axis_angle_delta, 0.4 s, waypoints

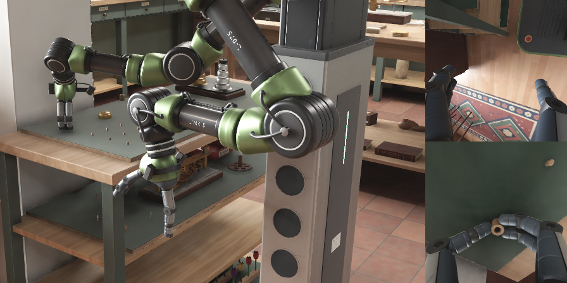R 684 -52 16, 0 0 -100, -66 75 0, 10, tips 0 -14 130, 12 12 131, -12 14 131. L 175 217 -8, 39 -2 -92, -92 5 -39, 126, tips 0 75 145, 12 -74 147, -12 -74 147. Base. Camera -634 1198 565, 52 -80 -31, -83 -55 3

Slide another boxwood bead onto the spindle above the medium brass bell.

right position: 0.0 -1.3 2.0; rotation: 0.72 0.68 -0.11 0.3; gripper: 0.6; thumb: 0.0 0.3 -0.2; index: 0.0 -0.1 -0.1; middle: 0.0 -0.3 -0.1
left position: 0.0 0.0 0.0
base: 0.0 0.0 0.0
